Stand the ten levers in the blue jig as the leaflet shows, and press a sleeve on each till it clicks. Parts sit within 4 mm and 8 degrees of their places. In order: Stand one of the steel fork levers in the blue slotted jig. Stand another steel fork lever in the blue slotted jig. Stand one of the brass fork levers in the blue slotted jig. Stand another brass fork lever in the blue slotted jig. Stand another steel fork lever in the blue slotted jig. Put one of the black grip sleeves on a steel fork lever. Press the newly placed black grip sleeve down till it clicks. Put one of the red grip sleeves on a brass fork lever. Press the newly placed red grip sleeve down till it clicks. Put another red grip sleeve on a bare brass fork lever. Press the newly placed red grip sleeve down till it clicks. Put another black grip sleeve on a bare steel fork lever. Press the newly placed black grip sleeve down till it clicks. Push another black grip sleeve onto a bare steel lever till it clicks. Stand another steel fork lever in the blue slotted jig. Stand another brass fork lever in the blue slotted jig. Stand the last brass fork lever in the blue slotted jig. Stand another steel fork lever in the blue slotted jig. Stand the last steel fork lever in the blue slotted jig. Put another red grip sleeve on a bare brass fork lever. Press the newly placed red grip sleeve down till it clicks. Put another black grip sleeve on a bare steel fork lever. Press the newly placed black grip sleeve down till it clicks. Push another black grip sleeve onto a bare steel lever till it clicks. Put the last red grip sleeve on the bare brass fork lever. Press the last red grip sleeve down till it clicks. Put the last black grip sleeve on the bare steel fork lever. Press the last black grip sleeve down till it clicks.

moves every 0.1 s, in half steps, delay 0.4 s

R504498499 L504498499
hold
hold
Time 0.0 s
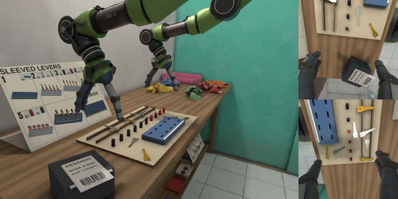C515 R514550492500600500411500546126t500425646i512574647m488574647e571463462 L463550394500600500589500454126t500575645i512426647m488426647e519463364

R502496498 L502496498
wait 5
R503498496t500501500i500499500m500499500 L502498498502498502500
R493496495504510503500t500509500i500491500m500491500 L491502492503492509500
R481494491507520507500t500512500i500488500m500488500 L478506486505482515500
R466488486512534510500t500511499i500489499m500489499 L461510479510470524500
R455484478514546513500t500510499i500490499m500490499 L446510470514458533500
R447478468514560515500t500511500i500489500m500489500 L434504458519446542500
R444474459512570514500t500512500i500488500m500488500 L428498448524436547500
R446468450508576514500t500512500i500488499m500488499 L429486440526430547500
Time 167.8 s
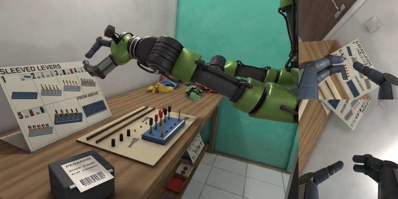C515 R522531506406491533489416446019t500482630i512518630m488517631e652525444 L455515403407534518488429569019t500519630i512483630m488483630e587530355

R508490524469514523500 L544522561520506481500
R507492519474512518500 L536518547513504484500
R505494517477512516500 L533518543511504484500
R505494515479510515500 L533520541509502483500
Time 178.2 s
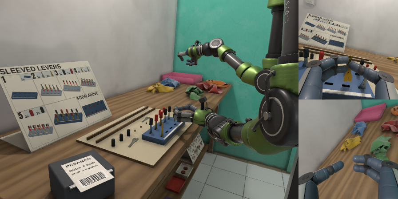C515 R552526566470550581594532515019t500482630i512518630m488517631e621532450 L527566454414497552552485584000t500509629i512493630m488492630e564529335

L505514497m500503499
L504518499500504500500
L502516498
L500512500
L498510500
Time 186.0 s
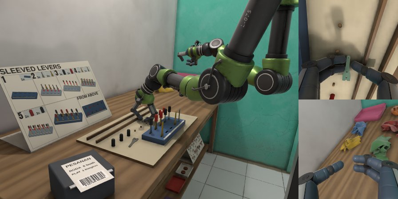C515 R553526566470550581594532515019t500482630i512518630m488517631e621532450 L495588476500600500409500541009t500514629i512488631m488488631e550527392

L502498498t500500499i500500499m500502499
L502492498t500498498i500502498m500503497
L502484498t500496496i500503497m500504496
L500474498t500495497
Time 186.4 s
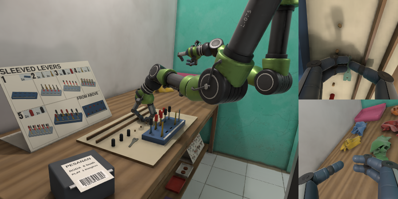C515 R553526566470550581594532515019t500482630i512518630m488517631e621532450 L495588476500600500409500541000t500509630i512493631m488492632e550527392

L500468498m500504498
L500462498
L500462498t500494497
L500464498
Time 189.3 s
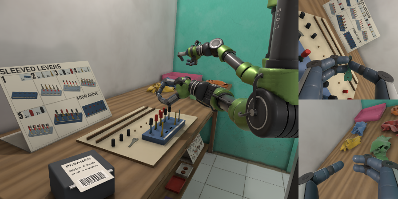C515 R552526566470550581594532515019t500482630i512518630m488517631e621532450 L509552460409532526495428569000t500509629i512493630m488492631e565532350

L543534445459532549500
L534540457462526540500
L523542472468518531500
L511540484476512522500
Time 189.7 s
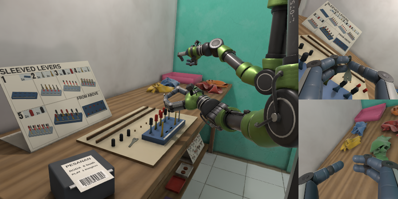C515 R552526566470550581594532515019t500482630i512518630m488517631e621532450 L517554451410506544535449578000t500509629i512493631m488492632e566529334

L503538492481506517500
L498534498486504510500
L498528502489502504500
L498520502494500501500
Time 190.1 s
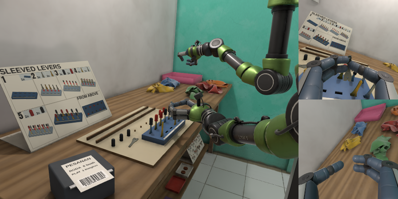C515 R553526566470550581594532515019t500482630i512518630m488517631e621532450 L522560445417497556555475580000t500509629i512493631m488492632e570525325

L500510500
hold
hold
hold
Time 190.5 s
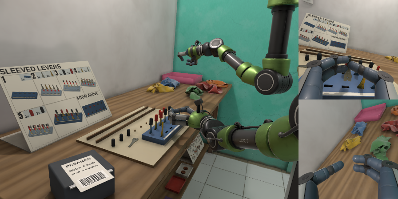C515 R552526566470550581594532515019t500482630i512518630m488517631e621532450 L522565444419497558558485580000t500509629i512493631m488492632e572525325

L504504501500490498500
L508512501501480496500
L508516501498480498500
L504518499498484498500
L500514500
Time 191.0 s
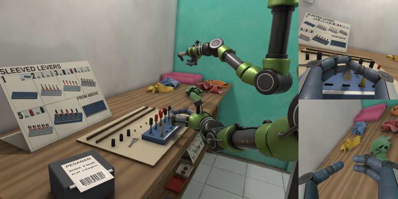C515 R552526566470550581594532515019t500482630i512518630m488517631e621532450 L522566444419497558558486580000t500509629i512493631m488492632e572525326

L498512500
L498508498498498500500
L499504496496500501500
L500504500491500504500
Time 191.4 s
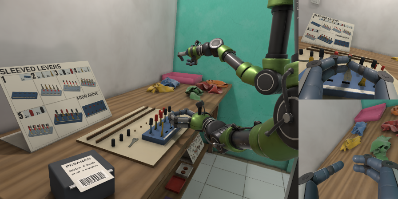C515 R552526566470550581594532515019t500482630i512518630m488517631e621532450 L523568445413499550550485586000t500509629i512493631m488492632e567527328

L503504505486500508500
L505508507482500509500
L506510509482500511500
L505512507484500507500
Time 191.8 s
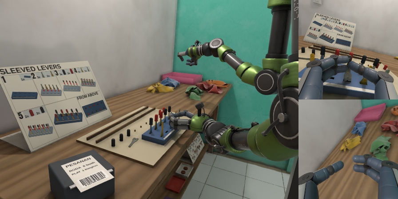C515 R552526566470550581594532515019t500482630i512518630m488517631e621532450 L522570444412499548548486587000t500509629i512493631m488492632e566527329

L505514505489500506500i500505497m500504497
L504512501
L502510498
L500506498500500500500
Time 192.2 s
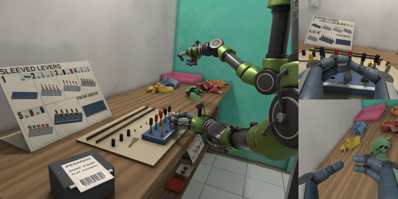C515 R553526566470550581594532515019t500482630i512518630m488517631e621532450 L523571445412499548548496587000t500509629i512493631m488492632e566527330

hold
hold
hold
Lt500496497i500503498m500503498
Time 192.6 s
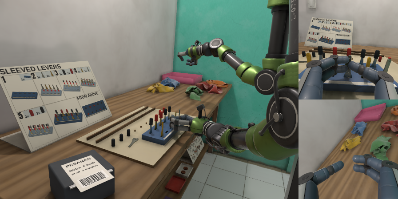C515 R552526566470550581594532515019t500482630i512518630m488517631e621532450 L523574446412499548548501588000t500509629i512493631m488492631e565528331

Lt500499499i500501499m500501499
Lt500501500i500499500m500499500
Lt500502500i500498500m500498500
Lt500504500i500496500m500496500
Lt500509501i500490500m500491500
hold
Li500494500
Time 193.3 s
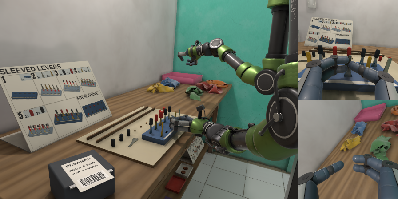C515 R552526566470550581594532515019t500482630i512518630m488517631e621532450 L523574446412499548548501588000t500509629i512492631m488492631e565528331

Lt500502500
hold
L502496498
L511486494502504500500m500500499
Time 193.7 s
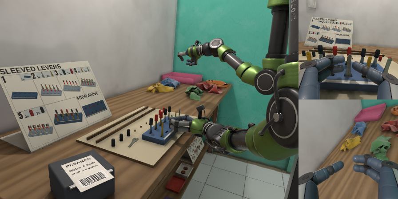C515 R552526566470550581594532515019t500482630i512518630m488517631e621532450 L523574446412499548548501588017t500518630i512484631m488484631e565528331

L521476487502508502500
L523464486500508510500
L516456489494508519500
L503444496485504538500
L487432504476502553500
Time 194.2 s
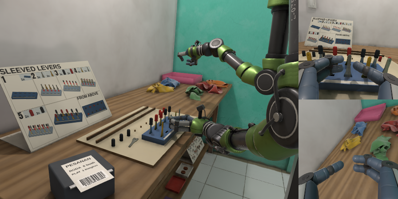C515 R552526566470550581594532515019t500482630i512518630m488517631e621532450 L523573446413499549549501587019t500519630i512482631m488483631e565528331

L476428510467498567500
L469428513462496574500
L467434516457496578500
L465436516455496579500
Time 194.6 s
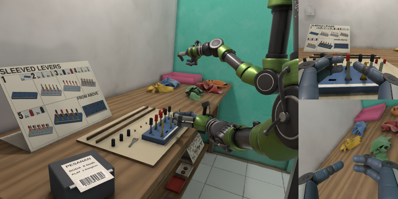C515 R552526566470550581594532515019t500482630i512518630m488517631e621532450 L526567444415492553552508585019t500519630i512482631m488483630e565526326

L463442514453494579500
L461446513451494579500
L461448511450494576500
L461452511450494574500
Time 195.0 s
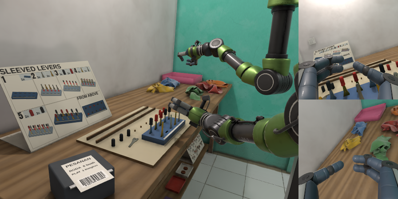C515 R552526566470550581594532515019t500482630i512518630m488517631e621532450 L521554446422470555540544580019t500519630i512482631m488483630e571525325

L466462508456494563500
L475476504470496541500
hold
hold
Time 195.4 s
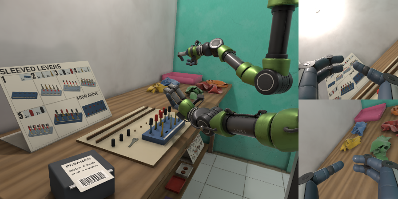C515 R552526566470550581594532515019t500482630i512518630m488517631e621532450 L516545449438454564510576564019t500519630i512482631m488483630e578525328

hold
hold
L500500498500500500500
hold
